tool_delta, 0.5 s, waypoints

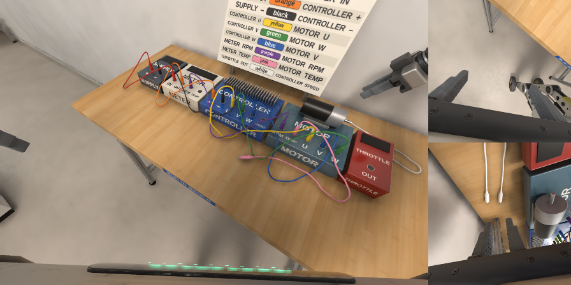R 470 346 441, -38 88 29, -61 0 -79, 24. L -420 267 196, 4 98 19, 98 0 -18, 110. Base. Head 2 54. Camera 482, 0 81 58, 100 0 0

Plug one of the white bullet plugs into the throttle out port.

R542485579518477526500 L500500500 B500500500
